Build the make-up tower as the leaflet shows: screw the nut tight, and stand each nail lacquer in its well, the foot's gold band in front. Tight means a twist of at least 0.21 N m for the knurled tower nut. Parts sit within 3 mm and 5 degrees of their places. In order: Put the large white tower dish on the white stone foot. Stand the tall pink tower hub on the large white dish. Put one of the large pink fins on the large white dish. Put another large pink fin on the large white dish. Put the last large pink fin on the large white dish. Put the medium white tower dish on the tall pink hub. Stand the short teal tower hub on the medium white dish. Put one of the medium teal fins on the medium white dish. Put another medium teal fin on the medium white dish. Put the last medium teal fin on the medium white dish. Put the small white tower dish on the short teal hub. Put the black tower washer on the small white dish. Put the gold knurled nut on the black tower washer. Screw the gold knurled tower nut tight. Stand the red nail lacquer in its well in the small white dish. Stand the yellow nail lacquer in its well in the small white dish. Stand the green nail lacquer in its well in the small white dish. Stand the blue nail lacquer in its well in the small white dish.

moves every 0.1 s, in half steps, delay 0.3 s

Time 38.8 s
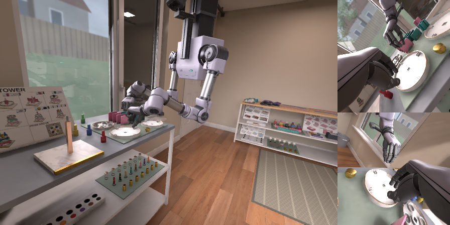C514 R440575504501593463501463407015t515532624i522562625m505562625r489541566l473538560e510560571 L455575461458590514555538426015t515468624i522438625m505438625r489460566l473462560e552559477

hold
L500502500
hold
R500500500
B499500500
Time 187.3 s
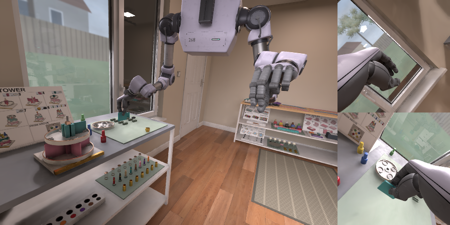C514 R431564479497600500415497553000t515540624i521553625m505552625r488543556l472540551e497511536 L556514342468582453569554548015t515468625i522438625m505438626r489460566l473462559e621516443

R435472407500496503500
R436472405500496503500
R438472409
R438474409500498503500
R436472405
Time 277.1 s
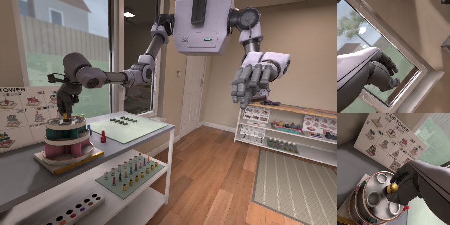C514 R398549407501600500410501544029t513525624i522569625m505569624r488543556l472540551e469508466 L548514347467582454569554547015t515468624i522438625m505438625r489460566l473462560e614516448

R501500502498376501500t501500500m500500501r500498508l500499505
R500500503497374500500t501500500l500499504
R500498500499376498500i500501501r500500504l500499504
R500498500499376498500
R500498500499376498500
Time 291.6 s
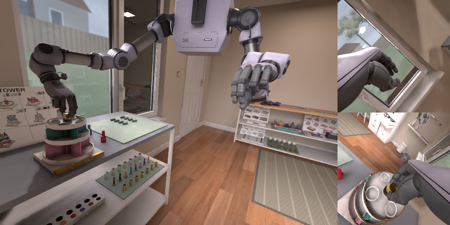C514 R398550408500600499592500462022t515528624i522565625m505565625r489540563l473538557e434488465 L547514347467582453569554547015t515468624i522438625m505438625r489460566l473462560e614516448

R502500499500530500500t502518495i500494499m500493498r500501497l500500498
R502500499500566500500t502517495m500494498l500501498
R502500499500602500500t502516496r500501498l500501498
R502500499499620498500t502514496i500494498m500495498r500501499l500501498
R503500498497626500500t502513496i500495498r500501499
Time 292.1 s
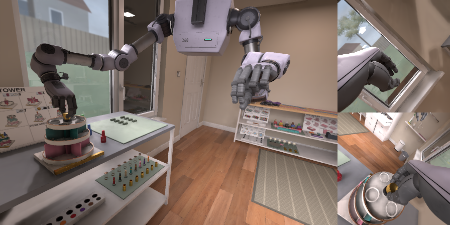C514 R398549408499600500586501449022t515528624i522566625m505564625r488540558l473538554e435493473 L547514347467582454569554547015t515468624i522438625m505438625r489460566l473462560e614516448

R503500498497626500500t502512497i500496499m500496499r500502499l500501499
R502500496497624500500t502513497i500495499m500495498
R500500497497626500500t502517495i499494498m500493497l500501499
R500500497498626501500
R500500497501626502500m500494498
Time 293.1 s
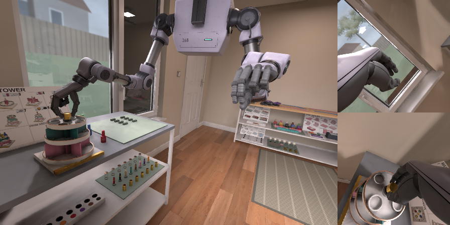C514 R398550408501600499410501456022t515528624i522565625m505565625r488543556l472540551e467514482 L548514347467582453569554547015t515468624i522438625m505438625r489460566l473462560e614516448

R499498498503628500500
R499498498503622500500t502514497i500495499m500495499
R499498498503586500500t501504499i500498500m500498499
R500498500503550500500t500499500i500499500m500500499
R501500502502512499500t501499500i500500499
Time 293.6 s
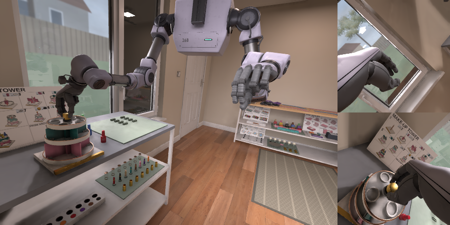C514 R398550408500600499420501561022t514528624i522565625m505565625r488543556l472540551e465502457 L547514347467582453569554547015t515468624i522438625m505438625r489460566l473462560e614516448

R500500500502482499500t501499500i500501500m500500499
R500500500500436500500i500501500
R502500499500398500500t501497500i500503500m500503500
R503502500500378500500m500503500
R500500500498374501500i500501500
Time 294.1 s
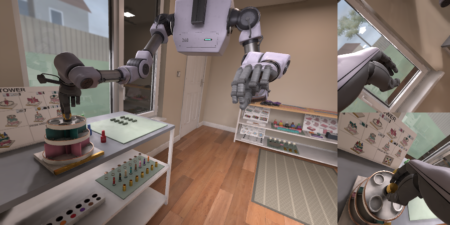C514 R398550407500600500434500575026t514526624i522567625m505567624r488543556l472540551e464501456 L547514347467582453569554547015t515468624i522438625m505438625r489460566l473462560e614516448

R498500501498376501500t500498499i500501500r500498504l500499503
R501500502498374501500t500499500m500501501r500497506l500499504
R501500502498374501500i500501501r500497507l500499505
R500498500497374500500i500501500r500499506l500499505
R500498500497376500500i500501500l500499504
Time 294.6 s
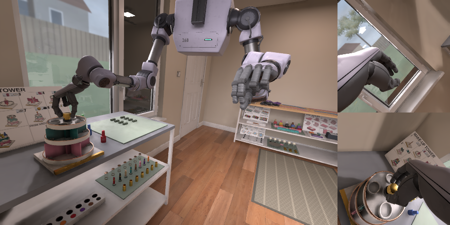C514 R398550407501600501402501480032t515523624i523570625m505570625r488542558l472539552e468514481 L548514347467582454569554547015t515468624i522438625m505438625r489460566l473462560e614516448

R500498500497374500500l500499503
R500500503499374498500r500500501
R498498501499374496500
R498496501499376496500
R498496501498374497500t500502500i500499500m500498500
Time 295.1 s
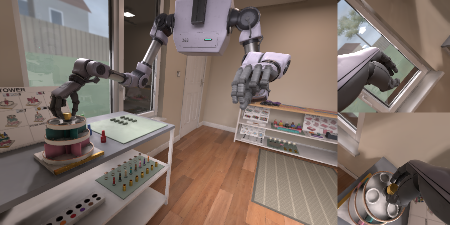C514 R399550408499600501475500403034t515522624i523571625m505571625r489540565l473538559e449509496 L548514347467582454569554547015t515468624i522438625m505438625r489460566l473462560e614516448

R498498501499374498500t500506500i500496500m500495500
R499498498500382497500m500495500
R503496498500410497500t500505500i500496500m500495500
R504494499502452496500t500500499i500496500m500495500
R504500502503498498500i500496501m500495500
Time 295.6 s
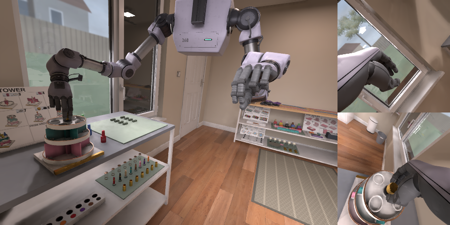C514 R398550408498600499575501434027t515526625i522569625m505568625r489540566l473538559e435494474 L547514347467582453569554548015t515468624i522438625m505438625r489460566l473462560e614516448

R500498500502532499500t501508499i500498500m500497499
R500500503500558500500t502523494i500493497m500493496r500501498l500500498
R501500502502570499500t504533488i499487494m500487493r500500497
R503500500500580497500t506535486i499485494m500485493r500500497l500500497
R504500499499580498500i499484495m500484493r500500497
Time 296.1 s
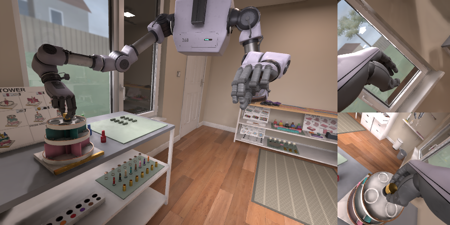C514 R398550408499600500584500446024t514526624i522565626m505564626r489540566l473538559e435494474 L547514347467582453569554547015t515468624i522438625m505438625r489460566l473462560e614516448

R504500499497578500500t509533487r500500497l500500498
R504500499499580498500r500500497l500500498
R503500498499582498500t510534486r500501497l500500498
R503500498499580498500
R503500498498578501500t511534486r500501498l500501498
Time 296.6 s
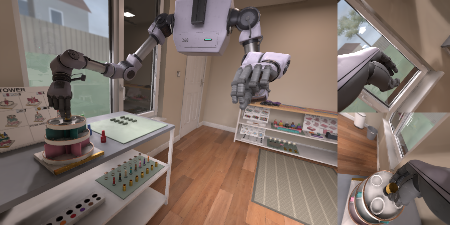C514 R398550408500600500531500405020t511528624i522565625m505563625r489540561l473538555e441504493 L547514347467582454569554547015t515468624i522438625m505438625r489460566l473462560e614516448

R503500498500580500500
R505500496500570500500t512534486r500501498l500501498
R502500496500556500500
R500500497500534500500
Rr500501499l500501499
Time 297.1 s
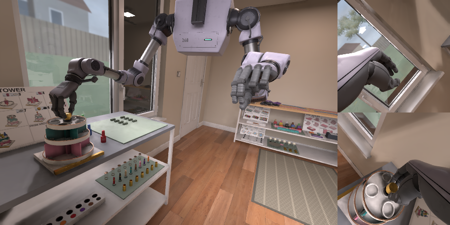C514 R398550408500600500464500407021t512528624i522565625m505563625r488542557l473539552e454512496 L547514347467582454569554547015t515468624i522438625m505438625r489460566l473462560e614516448

hold
hold
R500498497500520500500
R500498497500540500500
R500498497500550500500
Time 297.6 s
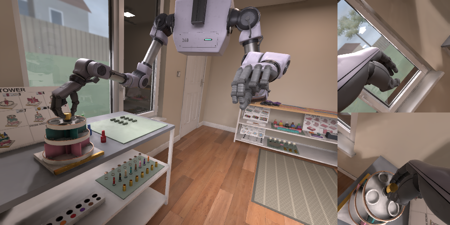C514 R398550408500600500447500415021t514528624i522564625m505564625r488543555l472540551e457513494 L547514347467582453569554547015t515468624i522438625m505438625r489460566l473462560e614516448

R500498497500548500500
R500498497500532500500
hold
hold
hold
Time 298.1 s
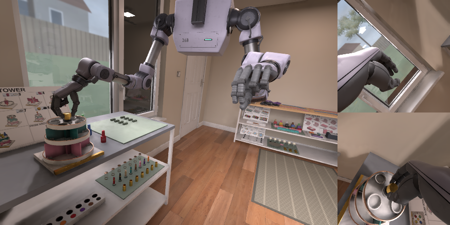C514 R398550408501600500423500436021t513528624i522564625m505564625r488543555l472540551e463514489 L547514347467582453569554547015t515468624i522438625m505438625r489460566l473462560e614516448

R499498498500518500500
R499498498500534500500
R499498498500542500500
R499498498501538502500
R500498500501526502500t511534486m500482492l500501500
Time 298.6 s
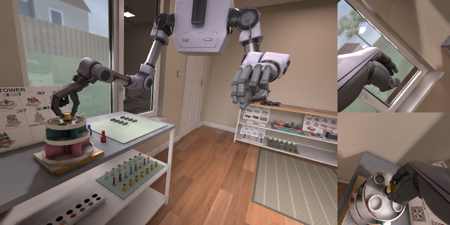C514 R398550408501600500417500444021t513528624i522564625m505564625r488543555l472540551e465514486 L547514347467582453569554547015t515468624i522438625m505438625r489460566l473462560e614516448

hold
hold
hold
R499500498500518500500
R499500498500534500500
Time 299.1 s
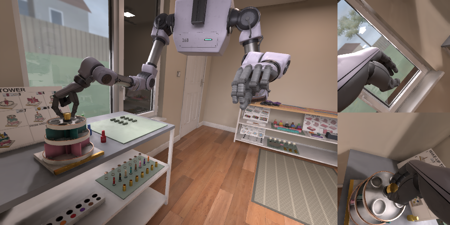C514 R398550407500600500407500463021t513528624i522564625m505564626r488543555l472541551e468514483 L547514347467582453569554547015t515468624i522438625m505438625r489460566l473462560e614516448

R500498500500540500500
R500498500500538500500t512535485
R500500503500526500500t505532486m500481490
Rt502530487m500480490
Rt496524490m500479489
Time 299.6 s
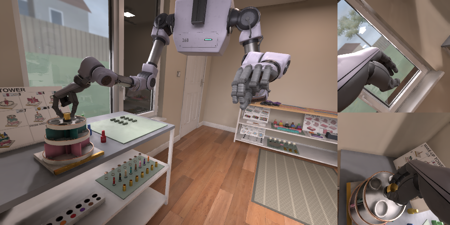C514 R398550407500600499402500482019t519530624i522563625m505565626r488543555l472541551e469513477 L548514347467582453569554547015t515468624i522438625m505438625r489460566l473462560e614516448

Rt493518492i499492497m500484493
Rt493514494i499491497m500483493
Rt495511495i499493498m500485494r500500501l500499501
R503502510t494497501i500502500m500494497r500498504l500498503
Rt492478505i501513501m500507499r500498507l500499505
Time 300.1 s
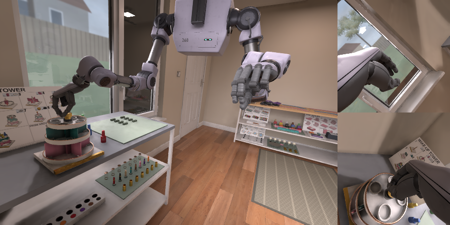C514 R398549406500600499401500490000t526548618i521557623m505563625r488543555l472541551e469513476 L547514347467582453569555547015t515468624i522438625m505438625r489460566l473462560e614516448

Rt492470506i501515502m500512500r500498509l500498507
Rt490466506i501514502m500513501
Rt489473502m500507501
Rt494492500l500500501
R500500497500500500500t498502500l500500501
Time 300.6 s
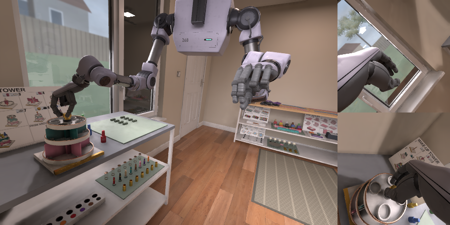C514 R398549407500600499400500490036t520522625i523572625m505574625r489540565l473538558e470513476 L547514347467582453569554547015t515468624i522438625m505438625r489460566l473462560e614516448

R500500500t500506500
R500500500
hold
Rt500501500
hold
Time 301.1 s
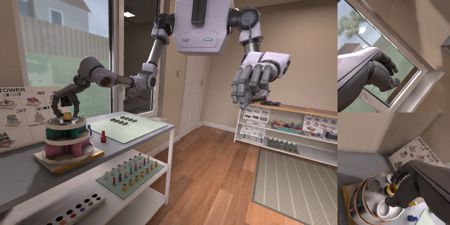C514 R398549407500600500400500490043t515517625i523575626m505576626r489541566l473538560e470513476 L547514347467582453569554547015t515468624i522438625m505438625r489460566l473462560e614516448

hold
R500480500
R502460503t500502500i500499500m500499500
R510452520500502500500
R522466544501506502500i500498500m500498500
R534498567502508503500t500503499i500498499
R541528577501508504500t501508499i500495499m500496499r500500499l500500498
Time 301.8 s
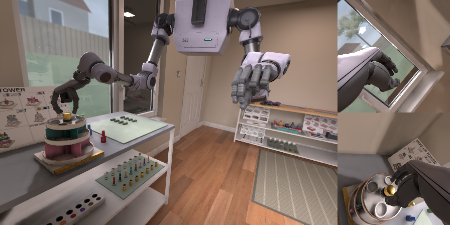C514 R399543409500600499400500491041t515519625i523574626m505575625r489541566l473538560e470513477 L547514347467582453569555547015t515468624i522438625m505438625r489460566l473462560e614516448

R544542581500508503500t500502500i500498500m500497500r500499500l500500499
R544544584500508503500t500505499i500498500m500497499
R543542583501508504500t500499500i500501500m500499500r500500501l500500501
R543544583501508504500t500502500i500499500m500499500
R541548577501508504500t501508498i500496499m500495499r500501498l500500499
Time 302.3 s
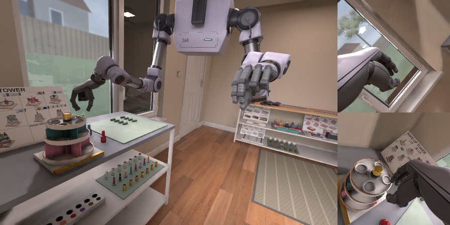C514 R409548428497600499400497498031t515524624i523571625m505571625r489540566l473538559e480519495 L547514347467582454569554547015t515468624i522438625m505438625r489460566l473462560e614516448

R537558572501508502500t500500501i500498500m500498500r500499500l500500501
R526570550501506502500t500502500m500499500r500499500l500500499
R514580527t500506499i500497500m500497499r500500498l500500498
R504568509t500499500i500501500m500501500r500501500l500500501
R501552504t499496501i500501501m500501501
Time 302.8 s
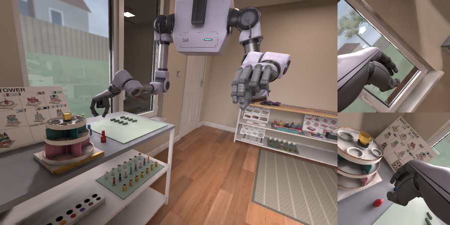C514 R418562446493600500400493504026t515527624i522568625m505568625r489539566l473538559e492519513 L548514347467582454569554547015t515468624i522438625m505438625r489460566l473462560e614516448

R498526501r500500502l500500502
Rt500497501
hold
R500500500
R500502500
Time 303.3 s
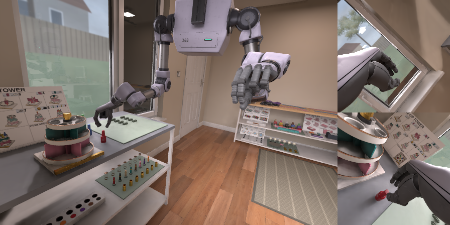C514 R419573448493600500400493505027t515526624i522569626m505568625r489540566l473538560e492519514 L547514347467582453569554547015t515468624i522438625m505438625r489460566l473462560e614516448

R500516500
R500528500
R503534500
R502532499
R500532500
R500526500
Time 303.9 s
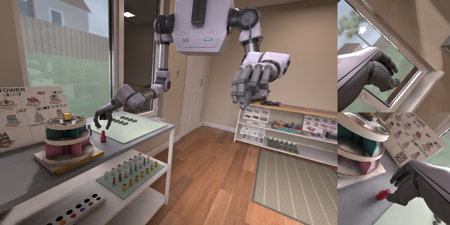C514 R419577448493600501400493505028t515525625i522569626m505568625r489540566l473538560e492519514 L547514347467582453569554547015t515468624i522438625m505438625r489460566l473462560e614516448

R500516500
hold
hold
Rt500503500i500497500m500498500
Rt500506500i499494500m500495500
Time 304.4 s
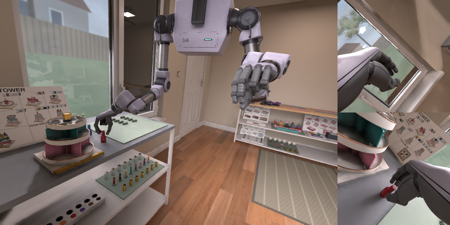C514 R419583448493600501400493505028t515525625i522569626m505568625r489540566l473538560e492519513 L547514347467582453569554547015t515468624i522438625m505438625r489460566l473462560e614516448

Rt500506500i499493500m500495500
Rt500505500i499493500m500495500
Rt500505500i499493500m500495500
Rt500505500i499493500m500495500
Rt500505500m500495500
Rt500500499i500498499m500497500
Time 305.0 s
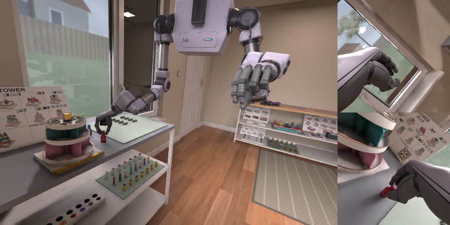C514 R419583448493600501400493505014t515532625i522560626m505562625r489540566l473538560e491519513 L547514347467582453569554547015t515468624i522438625m505438625r489460566l473462560e614516448

Rt501513495i499491496m500495497r500500499l500500499
Rt503525490i499486494m500490494r500500497l500500497
Rt503526490
Rt503523492m500491496r500500497l500500497
R500496500r500500497l500500498
